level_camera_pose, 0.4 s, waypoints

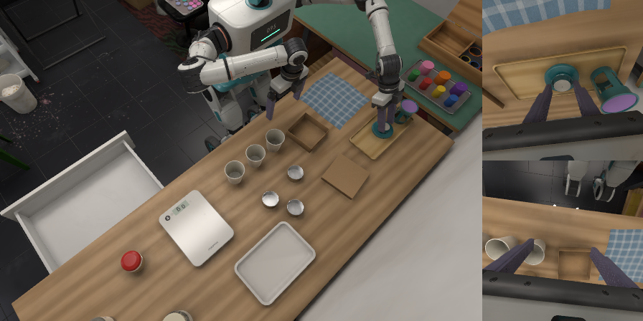R 165 894 668, 0 100 0, 76 0 65, 128. L 580 986 652, 29 91 -31, 74 0 68, 49. Base. Camera 1932, 1 90 45, 100 -1 0
R541724417500600500576500565128 L645747413529591469574500568049 B500500500

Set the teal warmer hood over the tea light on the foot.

L644742414529591469574500568054
